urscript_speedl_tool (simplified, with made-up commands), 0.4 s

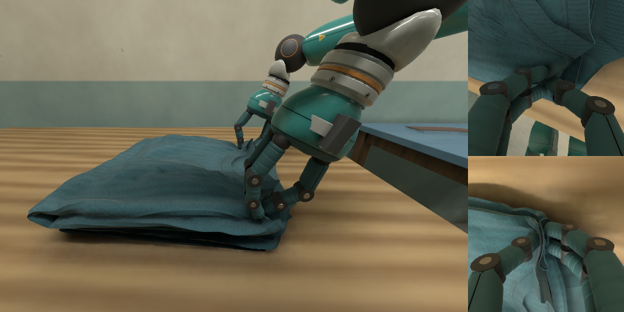R 33 153 412, -40 92 -1, 91 40 5, 2, tips 0 -13 147, 12 7 147, -12 6 148. L 39 144 169, -42 91 1, 91 42 5, 0, tips 0 8 147, 12 -6 148, -12 -5 147. Base. Head -22 24. Camera 198, 0 41 91, 100 0 0

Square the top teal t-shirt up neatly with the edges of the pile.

right: speedl(in_tool([0.000, -0.008, -0.025, 0.04, 0.00, 0.00]), a=5)
right: rq_move(255)
right: set_thumb([0.000, 0.000, 0.000])
right: set_index([0.000, 0.000, 0.000])
right: set_middle([0.000, 0.000, 0.000])
left: speedl(in_tool([0.000, -0.009, -0.023, 0.06, 0.00, 0.00]), a=5)
left: rq_move(255)
left: set_thumb([0.000, 0.000, 0.000])
left: set_index([0.000, 0.000, 0.000])
left: set_middle([0.000, 0.000, 0.000])
set_base([0.000, 0.000, 0.000])
set_head([0.00, 0.00])
